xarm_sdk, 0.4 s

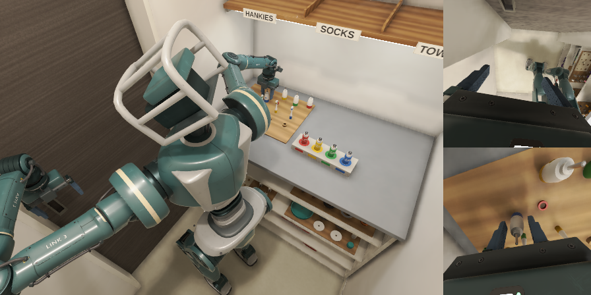R 308 -672 49, 0 0 -100, -99 -11 0, 44. L 311 402 251, 0 0 -100, 0 -100 0, 110. Base. Camera -375 241 943, 51 -40 -76, -69 -72 -9
right.set_servo_cartesian([307.5, -672.0, 48.6, -179.8, -0.2, -83.8])
right.set_gripper_position(343)
left.set_servo_cartesian([311.3, 402.1, 251.2, 180.0, -0.1, 0.1])
left.set_gripper_position(850)
base.move(0.0, 0.0, 0.0)

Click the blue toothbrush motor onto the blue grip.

right.set_servo_cartesian([307.6, -672.7, 33.2, -179.4, 0.2, -83.8])
left.set_servo_cartesian([311.3, 401.9, 251.0, 180.0, -0.1, 0.1])
base.move(-0.2, 0.1, 0.0)
